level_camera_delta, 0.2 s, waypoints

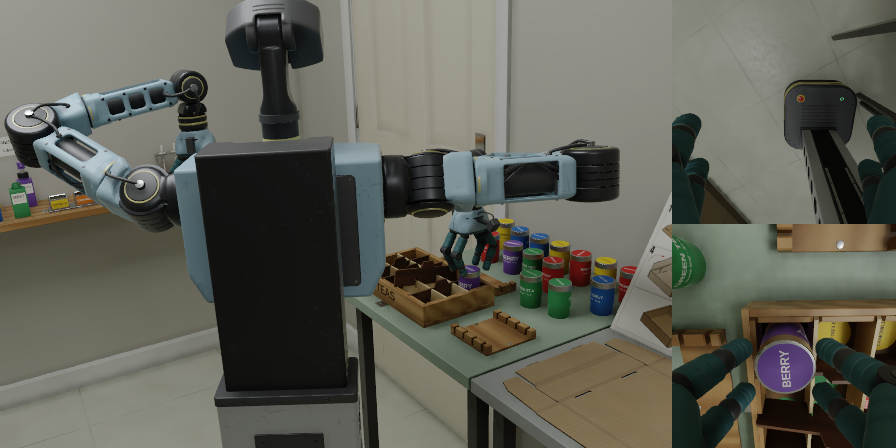R 256 555 1340, 0 100 0, -89 0 -46, 43, tips 19 -30 131, 19 30 131, -19 29 131, -19 -30 131. L -311 356 1364, 0 100 0, 100 0 -5, 112, tips 19 66 131, 19 -66 131, -19 -66 131, -19 66 131. Base. Camera 649, -2 31 95, 100 7 0

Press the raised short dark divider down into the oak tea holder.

R501514500500500500489t500505500i500494500m500496501r500505500 B500500500
